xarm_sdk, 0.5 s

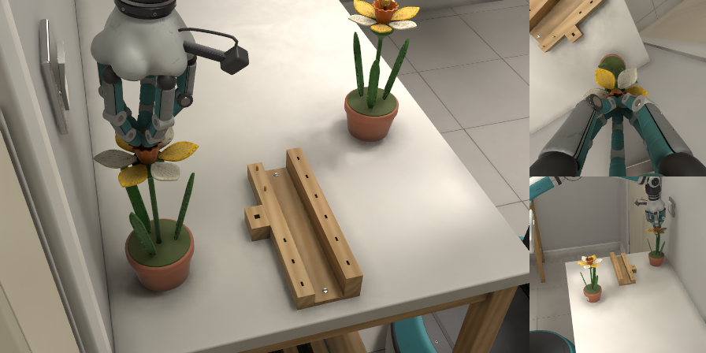R 807 87 257, 14 1 -99, 99 4 14, 6, tips 0 -11 147, 11 -3 147, 7 9 147, -6 9 148, -10 -3 147. Base. Camera 828 668 704, -20 -71 -68, -96 27 0
arm.set_servo_cartesian([806.9, 87.3, 257.5, 172.0, 0.0, 92.4])
arm.set_gripper_position(32)
arm.move_thumb(0.0, -10.6, 146.7)
arm.move_index(11.0, -3.2, 147.3)
arm.move_middle(6.9, 9.5, 147.4)
arm.move_ring(-6.5, 8.6, 147.8)
arm.move_little(-9.8, -3.1, 146.6)
base.move(0.0, 0.0, 0.0)

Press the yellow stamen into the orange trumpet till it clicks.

arm.set_servo_cartesian([809.9, 82.4, 252.3, 172.0, 0.0, 92.4])
arm.set_gripper_position(94)
arm.move_thumb(0.0, 10.3, 132.8)
arm.move_index(-18.9, 6.7, 124.3)
arm.move_middle(-10.9, -15.5, 125.4)
arm.move_ring(12.5, -17.2, 123.9)
arm.move_little(17.0, 5.9, 124.1)
base.move(-0.1, 0.0, 0.0)
